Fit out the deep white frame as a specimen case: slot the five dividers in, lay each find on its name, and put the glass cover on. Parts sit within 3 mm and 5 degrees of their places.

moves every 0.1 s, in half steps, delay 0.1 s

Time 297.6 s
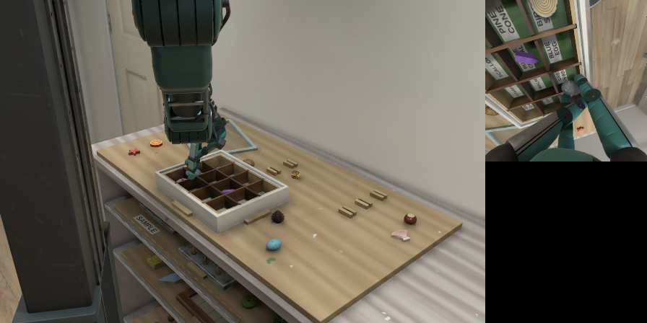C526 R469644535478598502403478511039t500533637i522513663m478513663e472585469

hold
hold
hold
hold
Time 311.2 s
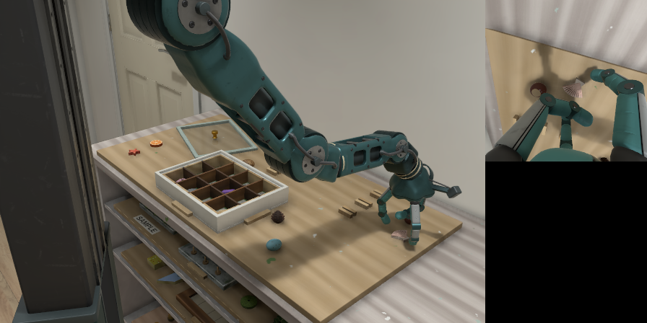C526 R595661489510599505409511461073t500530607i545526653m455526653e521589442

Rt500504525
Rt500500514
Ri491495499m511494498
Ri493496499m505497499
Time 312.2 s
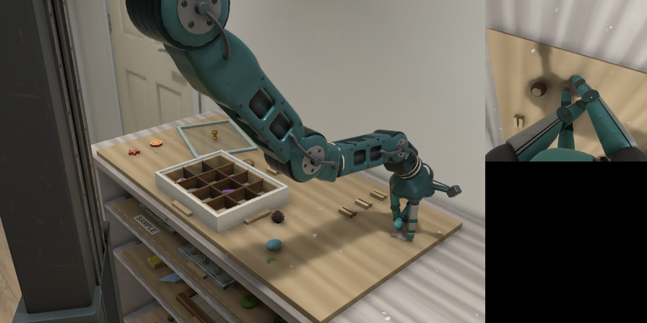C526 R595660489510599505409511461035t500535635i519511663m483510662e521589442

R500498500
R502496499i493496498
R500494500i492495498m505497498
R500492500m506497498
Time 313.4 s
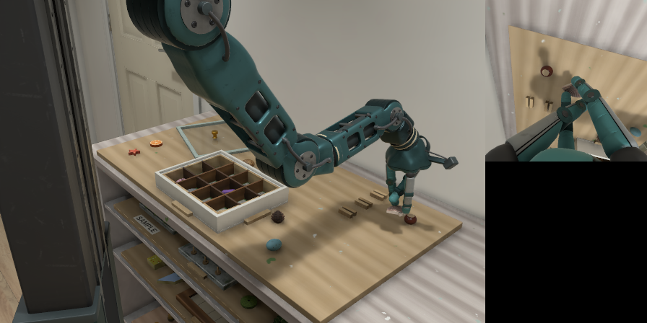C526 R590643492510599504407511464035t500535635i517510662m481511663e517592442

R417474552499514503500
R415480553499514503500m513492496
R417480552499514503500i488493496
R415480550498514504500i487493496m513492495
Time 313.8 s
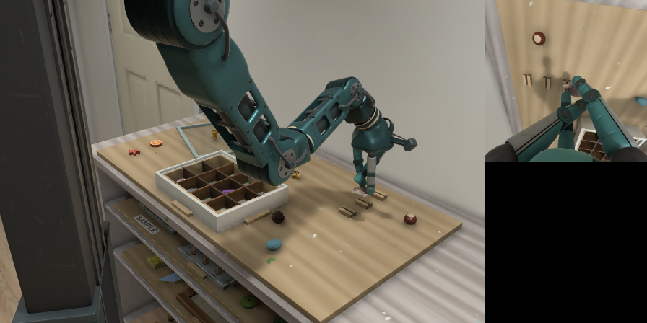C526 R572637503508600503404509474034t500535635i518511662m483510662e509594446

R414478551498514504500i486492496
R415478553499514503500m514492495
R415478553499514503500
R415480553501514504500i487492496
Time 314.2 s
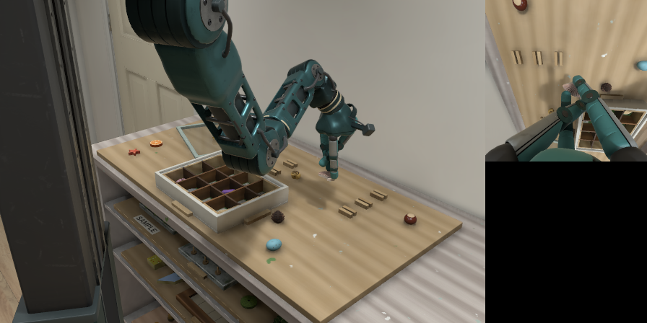C526 R553632514507600502401507485034t500535635i519511663m484509662e502593453

R415478553501514504500
R417478552499514503500m514492495
R415478550498514504500i486492495
R415480550498514504500
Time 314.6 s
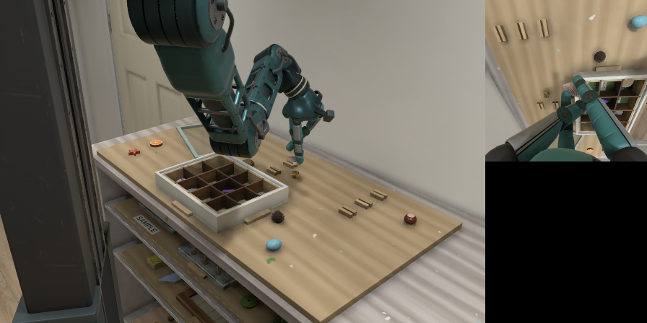C526 R534627526505600501400505496034t500535635i519511663m484509662e495589462

R414480551499514503500i485491495
R414478551499514503500i482490493m514492495
R422478548499512503500i481489493m515491495
R432482542499510503500i481489492
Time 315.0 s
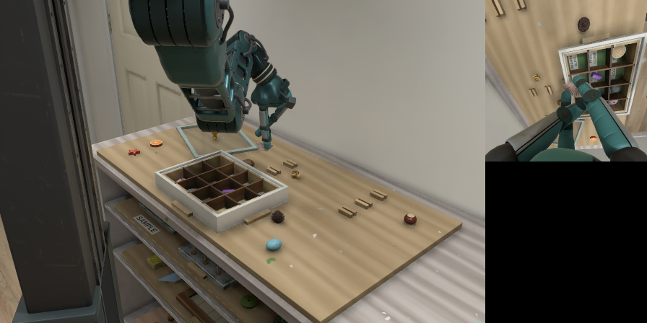C526 R515623537503600500400503507035t500535635i519511662m483510662e488581473

R451488528499508503500i481489493
R471492517501506502500i481489493m516490494
R488496508i482490493m517490494
R497498502
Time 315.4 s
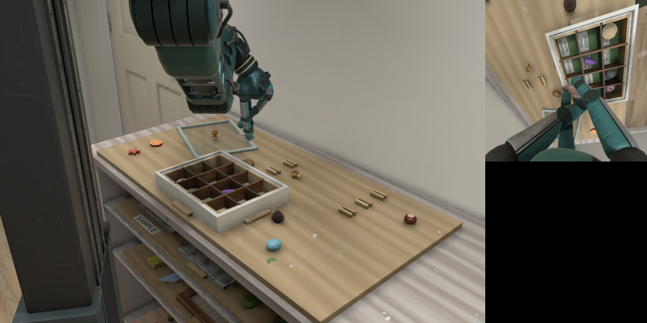C526 R505620543502600500401502512034t500535635i516509662m481511663e483574480

Rm519489493
Ri482490493m520488493
Rm521488492
Rm522487492
Rm522487491
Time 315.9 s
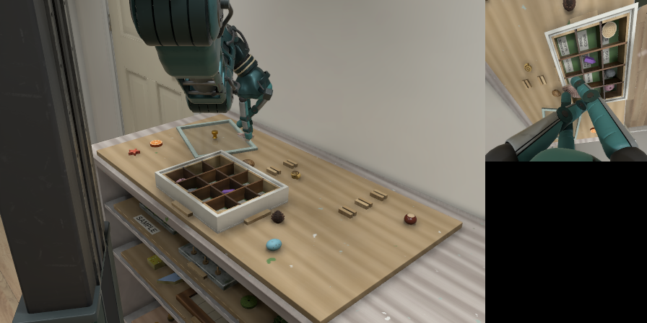C526 R505620543502600500401502512034t500535635i516509662m480511663e482573480

Rm523487491
Ri481489492m524486490
R500508500e500508500
R500524500m524486490e500522500
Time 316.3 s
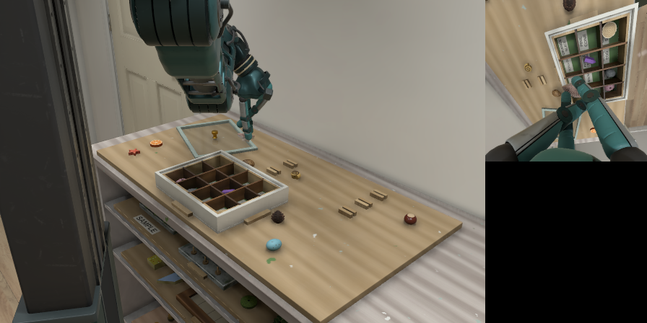C526 R505620543502600500401502512034t500535635i517510662m482511662e482573480

R500538500i479488491e500536500
R500548500i478488491m524486489e502542499
R500550500i478487491e502542499
R502546499i477487491m525486489e502542499
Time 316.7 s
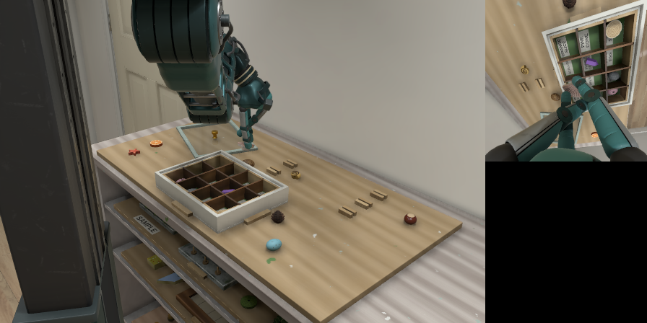C526 R505628543502600500401502512035t500535635i518511662m482510662e482580480

R500540500i476486490e500542500
R500538500i475486490m525486489e500542500
R500538500i474485489e500542500
R500538500i473485489e500542500
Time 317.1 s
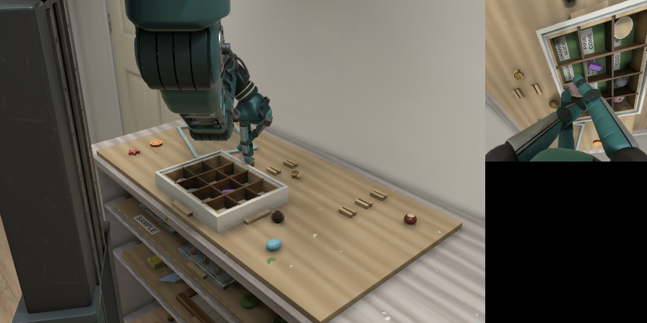C526 R505638543502600500401502512035t500535635i519511663m484510662e482589480

R500530500i473484488e501540502
R500514500i472484488m525485489
Ri471484488
Ri471483487
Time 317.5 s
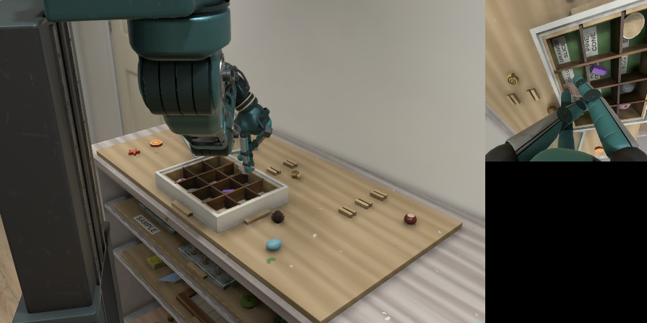C526 R505644543502600500401502512035t500535635i519511662m483510662e482597480

Ri471483487m526485488
Ri471483487
Ri470483486m527484488
R501518497m528484487
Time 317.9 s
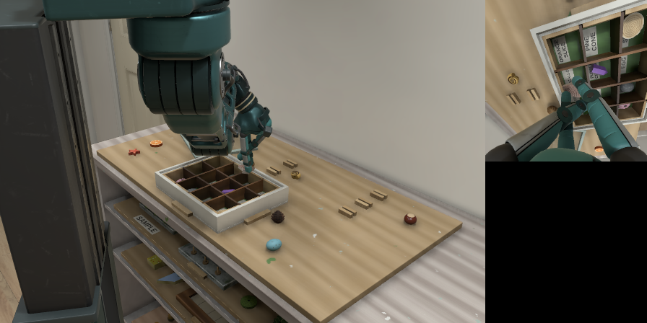C526 R505644543502600500401502512034t500535635i518510662m483510662e482597480

R499538496i469483486
R499552496i469482485
R499558498m529483486
R500548500
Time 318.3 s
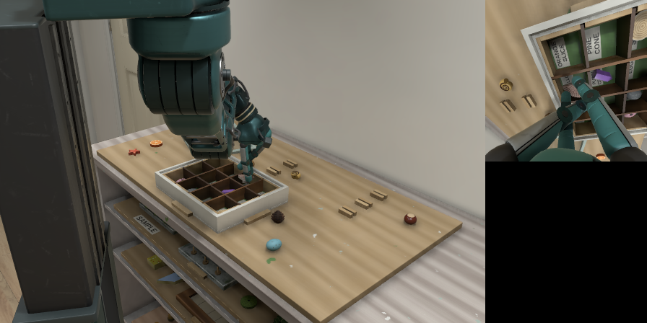C526 R505653542502600500401502512034t500535635i518510662m482510662e482598479

R500530500i468482484
R500514500m530483486
Ri467481484m530482485
Ri467481483m531482485
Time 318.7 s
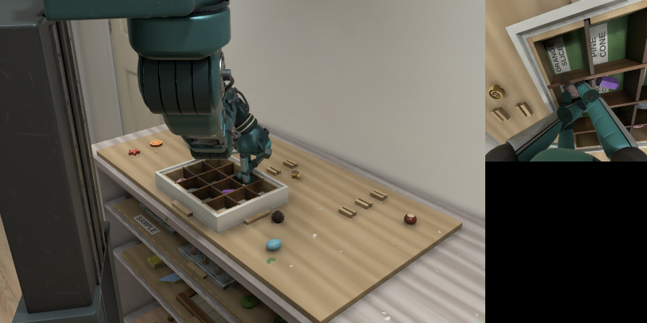C526 R505659542502600500401502512034t500535635i518510662m482510662e482598479

hold
Rm532482484
Ri466481482
hold
Rm533481483
Ri481489492m518489493
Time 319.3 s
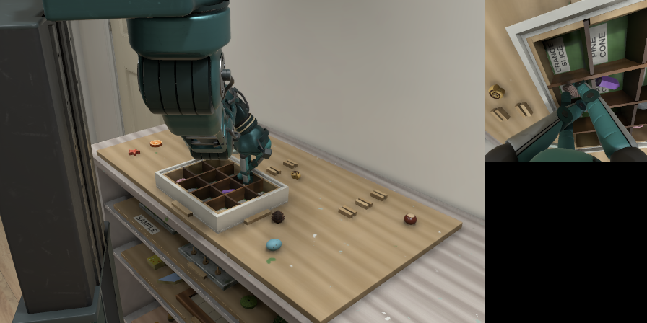C526 R505659542502600500401502512034t500535635i517510662m482510662e482598479

Ri508505501m492505501
hold
hold
Ri508505501m492505501
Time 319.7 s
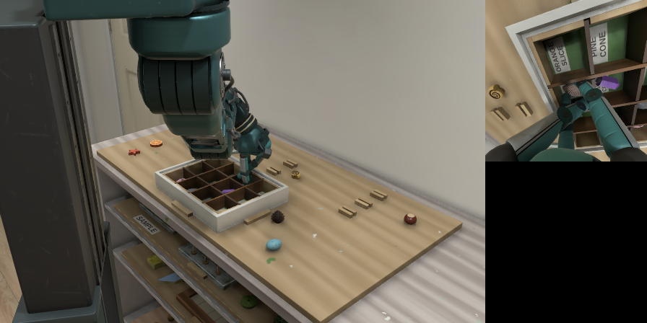C526 R505659543502600500401502512041t500535635i520512662m477513663e482598479

Ri508505501m492505501
Ri508505501m492505501
Ri508505501m492505500
Ri508505501m492505500
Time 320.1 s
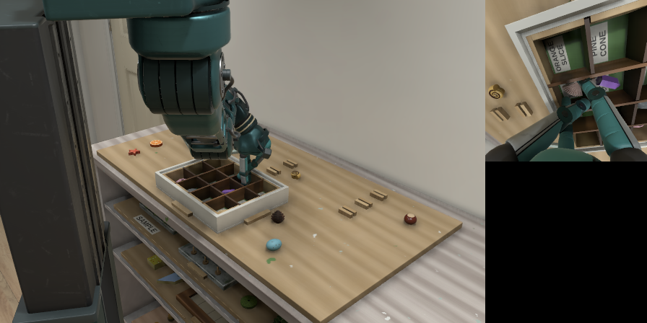C526 R505659543502600500401502512050t500535635i525515663m469518664e482598479

Ri508505501m492505500
Ri508505501m494504500
Ri508505500
Ri508505500m493504500
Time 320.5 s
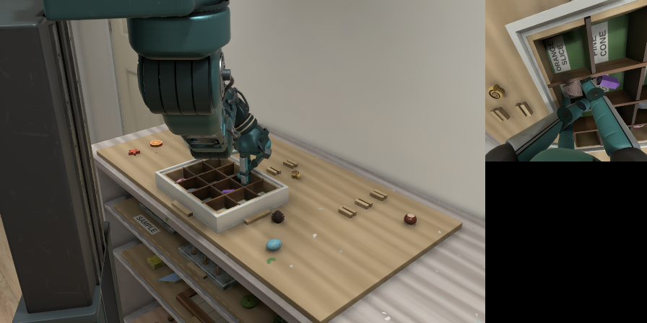C526 R505659543502600500401502512055t500535635i530517664m467519664e482598479

Ri505503500m495503500
R502498499i503502500
R504494499i502501500
R504486499
R504478499i502501500
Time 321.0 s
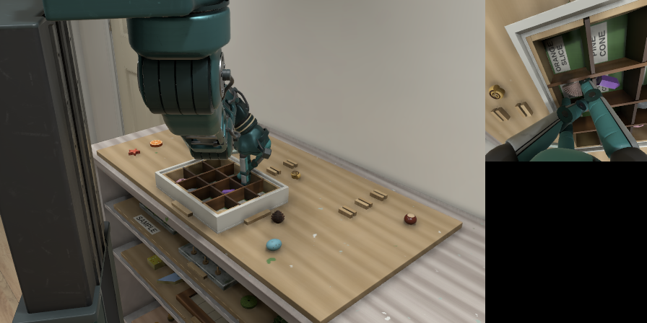C526 R505658542502600500401502513055t500535635i530517664m467519664e482598479

R502476499i502501500m495503500
R502470499i502501500
R503468501i502501500
R503470501i502501500
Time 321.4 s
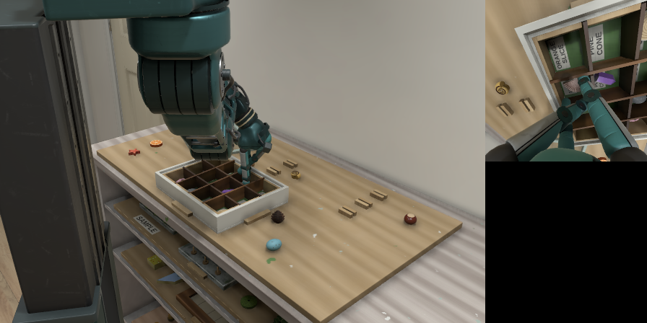C526 R505654542502600500401502513054t500535635i527516664m466520664e482599479

R500478500i502501500m495503500
Rm498501500
Ri502501500m498501500
Ri502501500m498501500
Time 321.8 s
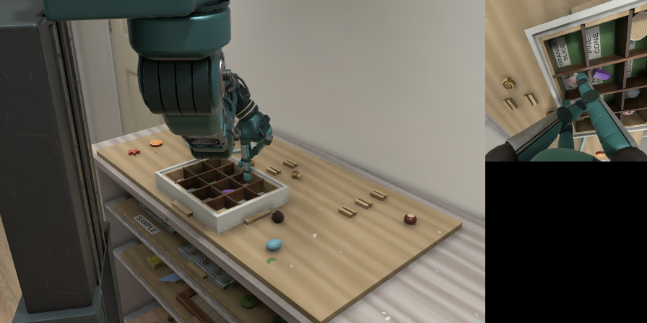C526 R506649542502600500401502512056t500535635i525515664m462522664e482598479

Ri507504500m493504499
R500492500m493504499
R500482500m493504499
R500480500i507504500m493504499
R500482500i507504500m493504499
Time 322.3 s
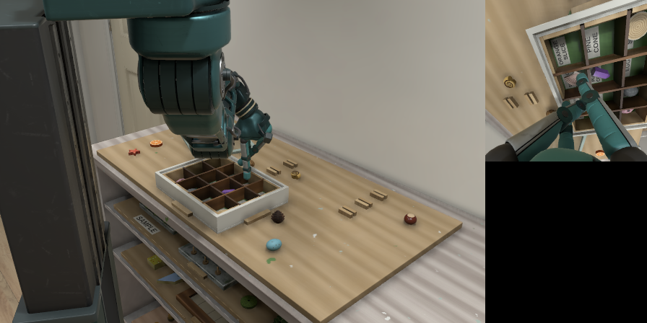C526 R506647543502600500401502512059t500535635i526515664m459524664e482598479

Ri507504500m493504499
R502496499i507504500m493504499
Ri507504500m493504499
Ri507504500m493504499
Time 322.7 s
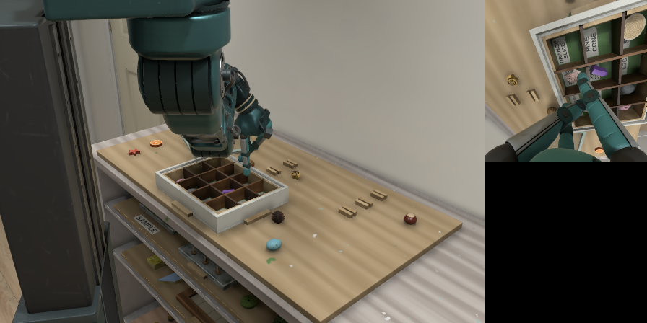C526 R506645543502600500401502512064t500535635i527516664m454527663e482597479

Ri507504500m493504498
Ri507504500m493504498
Ri507504500m493504498
Ri507504500m493504498
Ri507504500m493504498
Ri507504500m493504498
Ri507504500m493504498
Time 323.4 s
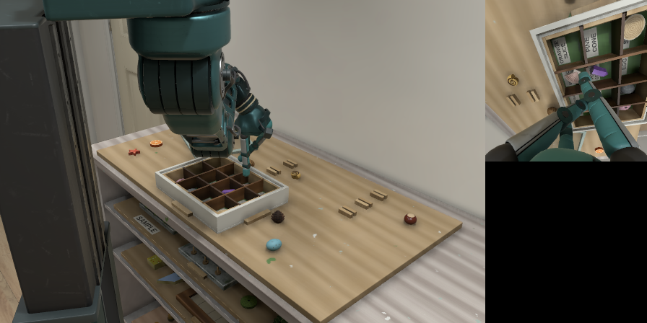C526 R506645542502600500401502512072t500535635i530518664m446531662e483597479

Ri507504500m493504498
Ri507504500m493504498
Ri507504500m493504498
Ri507504499m493504497
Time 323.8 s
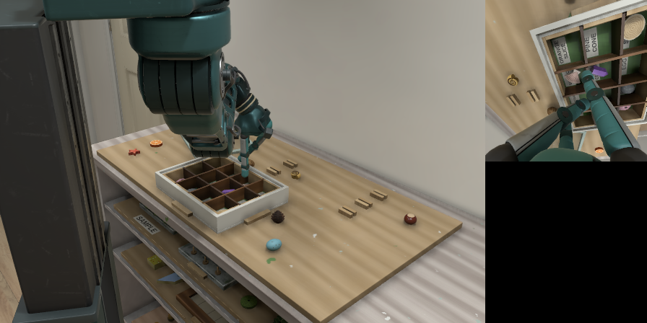C526 R506645542502600500401502512080t500535635i535520664m440535660e483597479

Ri507504499m493504497
Ri507504499m493504497
hold
Rm493504497
Ri507504499m493504497
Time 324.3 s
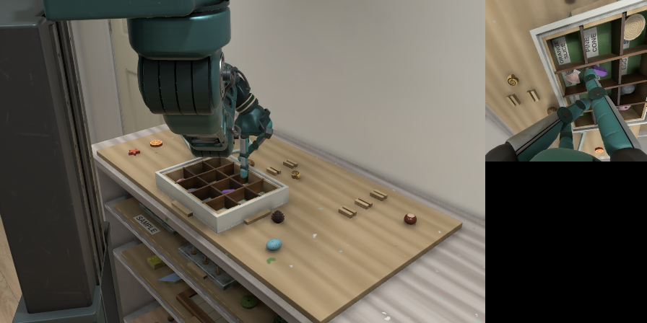C526 R506645542502600500401502512088t500535635i540523664m435538658e483597479

Ri507504499m493504497
Ri507504499m493504497
R513500494500498500500i507504499m494504496
R533500488500496500500i507504499m494504496
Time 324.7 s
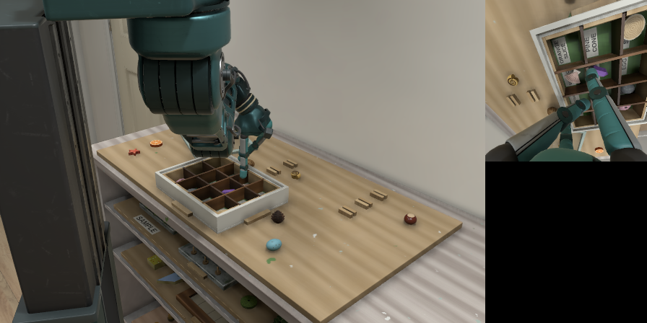C526 R506645542502600500401502512095t500535635i542524664m428541655e483597479

R559500477499492503500i507504499m493504496
R584498467499488503500i507504499
R595500462501488502500i507504499
R595500462501488502500i507504498m494504496
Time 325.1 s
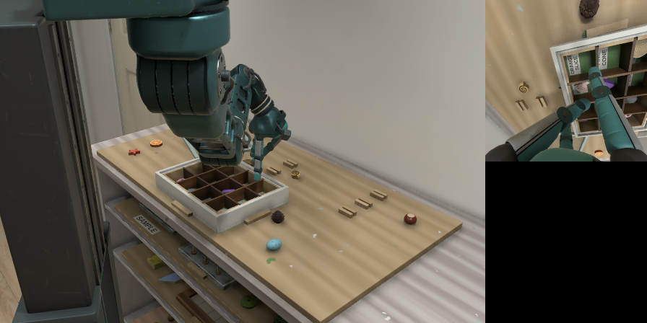C526 R518645538501600500400501506101t500535635i547527663m424544653e489602475

R592498462500488500500i507504498
R592498462500488500500i507504498
R593500463498486501500m495503497
R595500462498486501500
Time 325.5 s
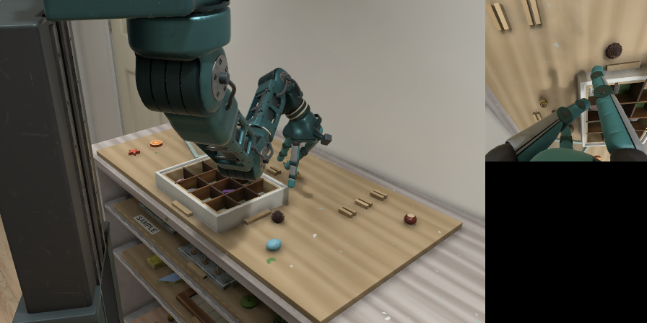C526 R538645529500600500400500497106t500535635i550529663m422545652e499605469

R595498462500488500500i507504498m496502498
R595498462501488502500i507504498m500500499
R595498462501488502500i507504498m501499501
R595498462500488500500i507504498m504498502
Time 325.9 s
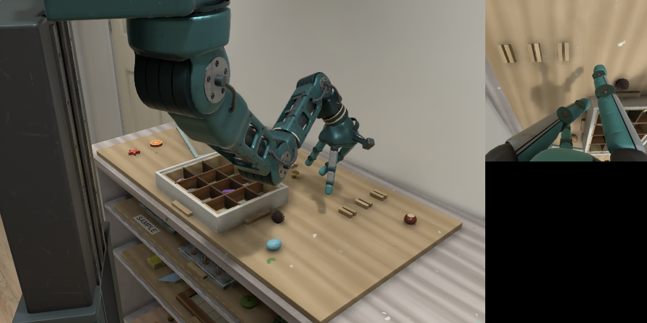C526 R559645521498600499401498487111t500535635i554531662m419547650e510605465

R592500462500488500500i507504498m506496503
R593500463500486500500i507504498m501500500
R593498463500486500500i507504498m493504496
R593498463501488502500i507504497m493504496
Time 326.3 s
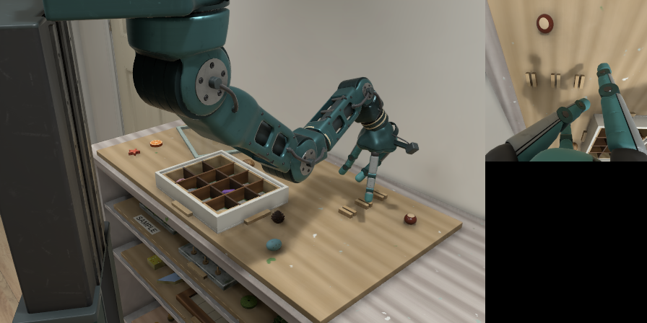C526 R580645513497600499403497477109t500535635i559534660m427542655e522600461

R587498465501490502500i507504497m493504496
R580498468500490500500i507504497
R559498477502492499500
R536500485502494499500i507504497m499500499
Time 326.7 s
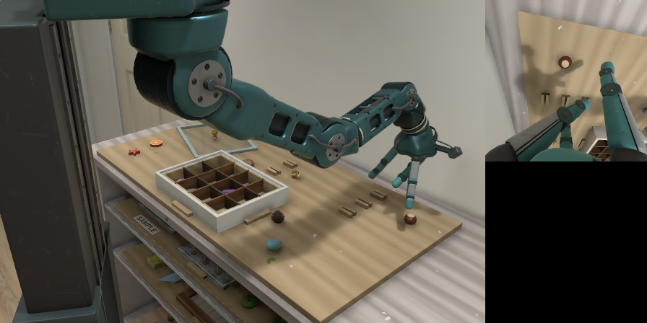C526 R600644505496600498405496469118t500535635i563537659m420546651e534590458

R517500493i507504497
Ri507504497m502499501
Ri507504497m505497503
Ri507504497m507496503
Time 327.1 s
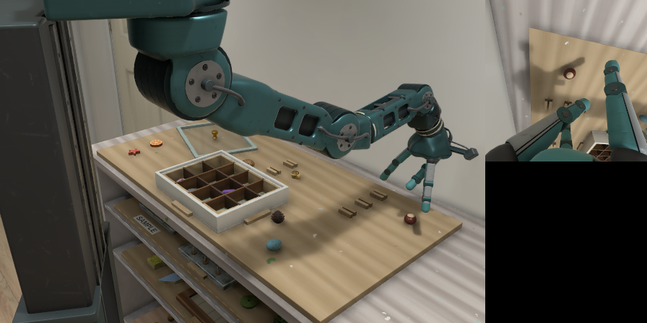C526 R605644503496600499406496466122t500535635i569540657m420546650e538586457

Ri506504496m505497502
Ri506504496m503498501
Ri503502498m505497501
Ri498499500
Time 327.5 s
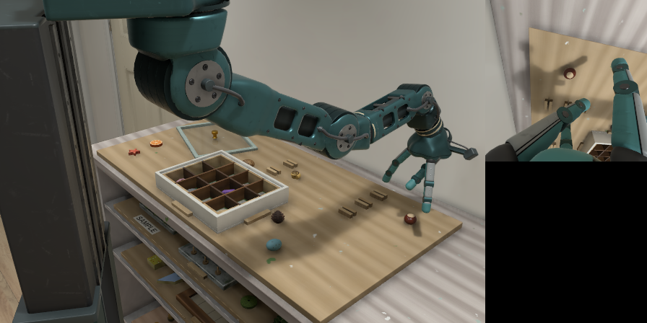C526 R605644503497600499406496466122t500535635i576544653m426543653e538586457

Ri496498502m505497501
R500508500i496497501m506496501e500508500
R500524500i495497501m506496501e500522500
R500536500m506496501e500534500
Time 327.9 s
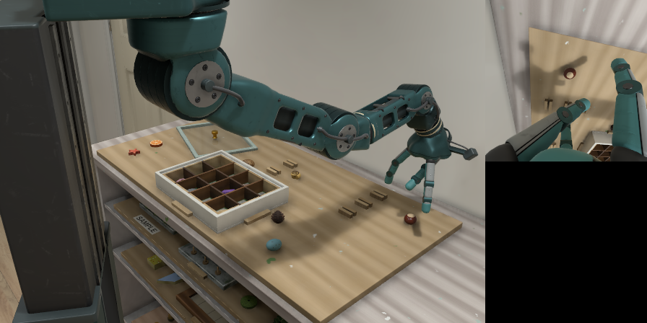C526 R605645503497600499406496466116t500535635i574543653m433539655e538587457

R500536500i494497501m506496500e500538500
R500528500i493496501m506497500e500532500
Ri493496501m506497500e501516502
Ri493496501m506497500
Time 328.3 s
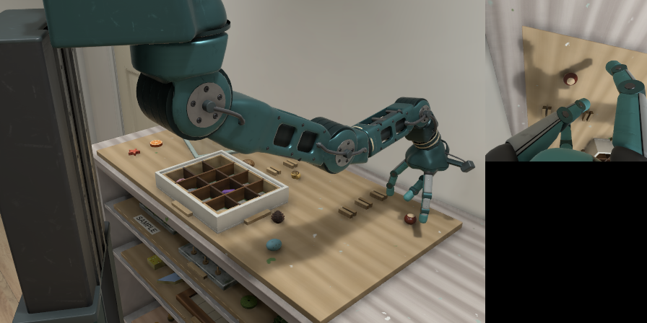C526 R605652503496600499406496466104t500535635i566538655m441534655e538594457

Ri493496500m506497499
Ri494496500m505497499
Ri494497500m505497499
Ri498499498m505497499
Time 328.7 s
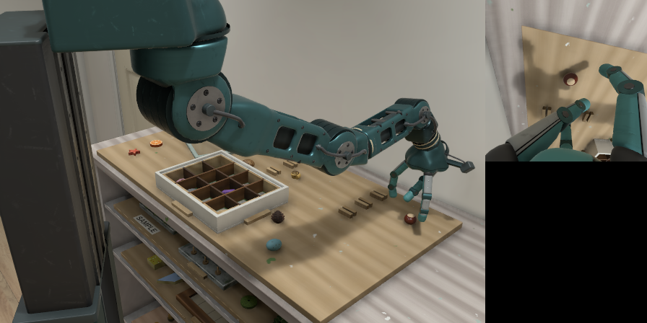C526 R605652503497600499406496466091t500535635i558533655m448530655e538595457

Ri494497499m505497498
Ri494497499m504497498
Ri493496499
Ri494496499
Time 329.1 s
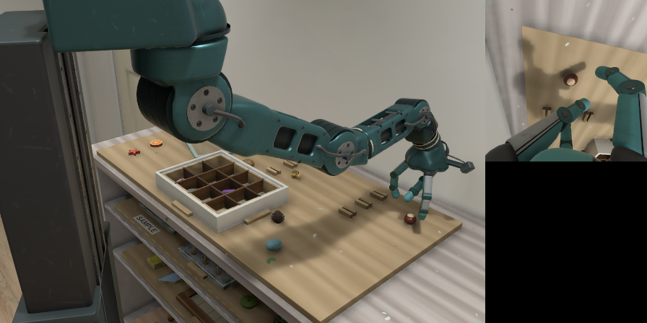C526 R605653503496600499406496466082t500535635i552530654m454527653e538595457

Ri495497499
hold
hold
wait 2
R502512499
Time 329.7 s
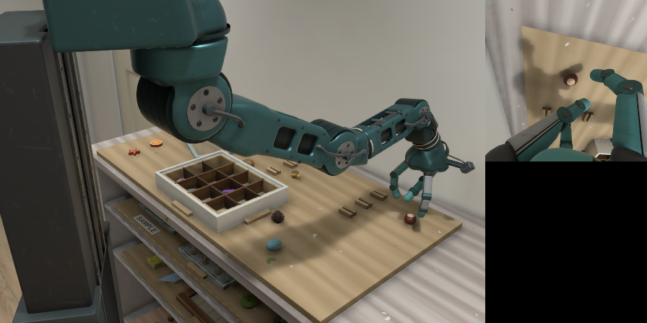C526 R605653503496600499406496466076t500535635i545526653m455526652e538595457

R502524499
R501532502
R501534502
R501528502
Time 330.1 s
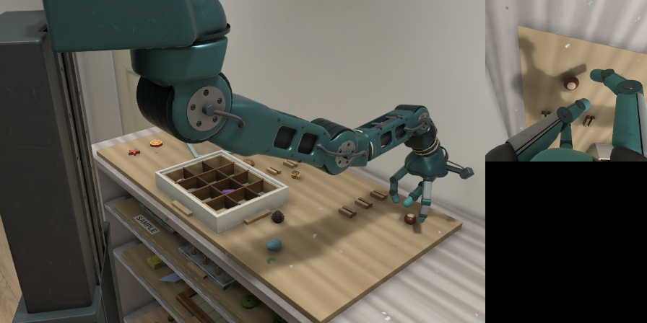C526 R605657503496600499406496466076t500535635i545526653m455526652e538594457

R500518500
R500508500
hold
hold
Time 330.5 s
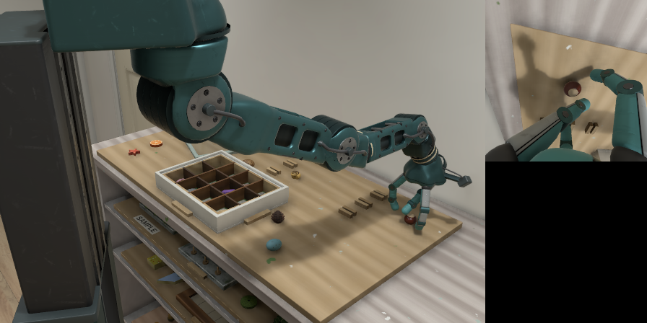C526 R605662503496600499406496466076t500535635i545526653m455526652e538593458

hold
hold
Ri482490508m518490509
Ri470483509m530483510
Rm528484507
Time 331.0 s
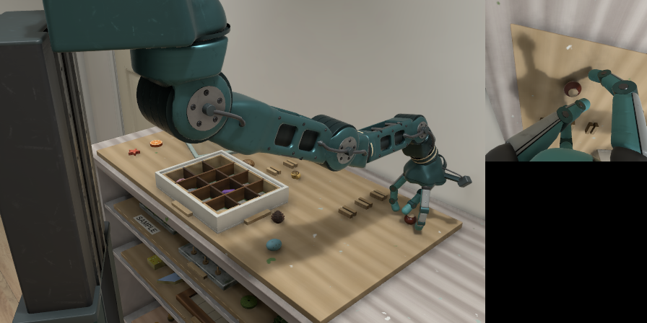C526 R605661503497600499406496466068t500535635i539523658m460523658e538593458

hold
Ri491495499
Ri494497499m505497499
Ri493496499
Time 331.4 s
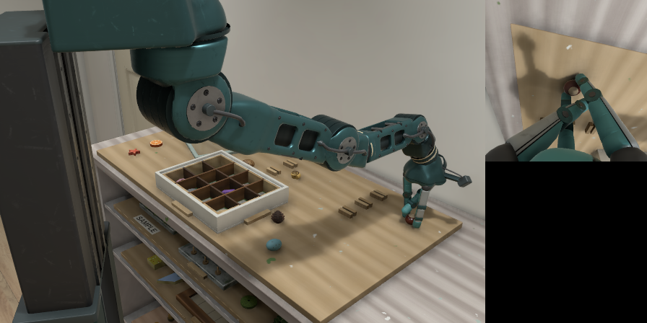C526 R605661503497600499406496466040t500535635i524514664m482511663e538593458

Ri492495498m504498499
Ri489494498m502499499
Ri488493497m503498499
Rm502499499
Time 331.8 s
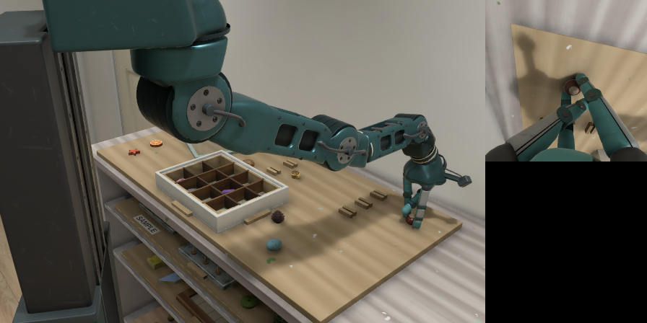C526 R605661503497600499406496466040t500535635i525514664m482510662e539593458

Ri493496499m501499500
hold
hold
hold
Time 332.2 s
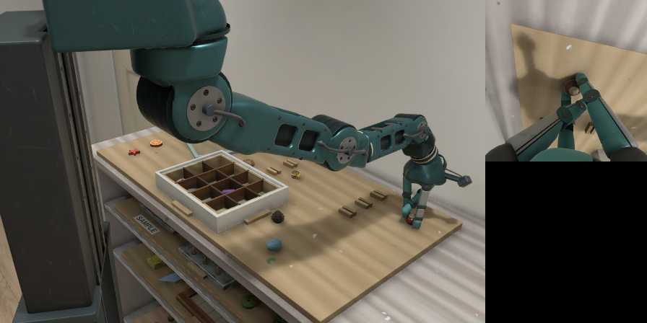C526 R605661503497600499406496466040t500535635i525514664m481511663e539593458

Ri494497499m503498499
Ri497499500m502498499
Ri498499500m502497499
hold
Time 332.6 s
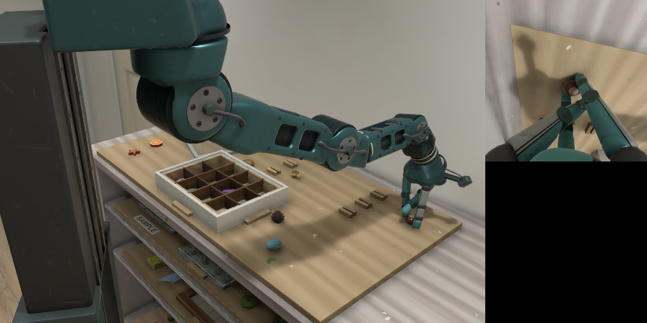C526 R605661503496600499406496466041t500535635i524514664m480511663e538593458

hold
hold
R500498500
R500496500
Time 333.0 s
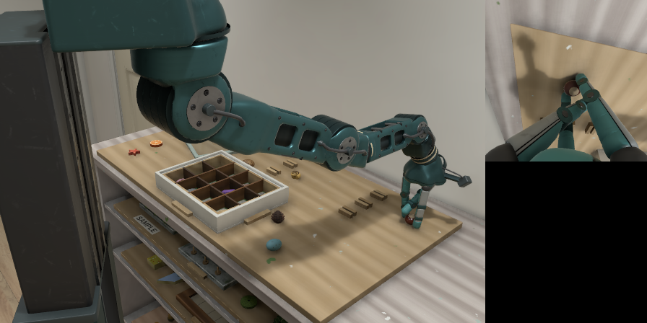C526 R605661503496600499406496466041t500535635i525514664m480511663e538593458

R500494500
R502492499
R502486499
R500482500
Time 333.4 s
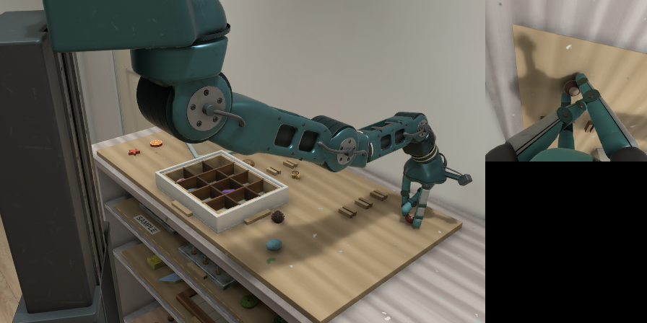C526 R605660503496600499406496466041t500535635i525514664m480511663e538593458

R498484501
R500486500
R500486500
R500490500
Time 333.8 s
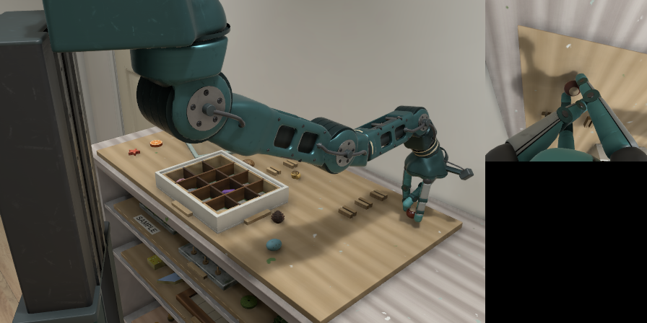C526 R605656503497600499406496466041t500535635i525514664m480511663e538594457

hold
hold
hold
R500496500
R500484500e500488500
